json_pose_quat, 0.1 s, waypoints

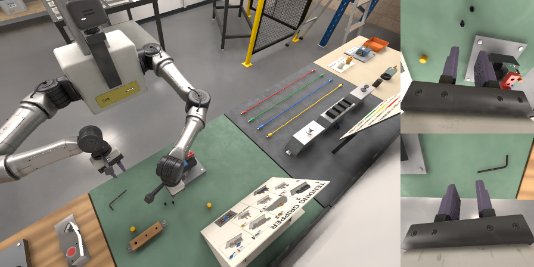R 441 -168 180, 32 5 -94, 16 -99 0, 28. L 615 -26 126, -1 -8 -100, -100 1 1, 28. Base. Camera 893 -89 868, -47 34 -81, 59 81 0
{"right": {"position": [0.441, -0.168, 0.180], "rotation": [0.012, -0.983, -0.080, -0.166], "gripper": 0.028}, "left": {"position": [0.615, -0.026, 0.126], "rotation": [0.033, 0.703, -0.709, 0.025], "gripper": 0.028}, "base": [0.000, 0.000, 0.000]}

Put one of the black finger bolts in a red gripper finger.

{"right": {"position": [0.440, -0.168, 0.180], "rotation": [0.015, -0.982, -0.087, -0.165]}, "left": {"position": [0.627, -0.035, 0.063], "rotation": [0.002, 0.702, -0.712, 0.002]}}
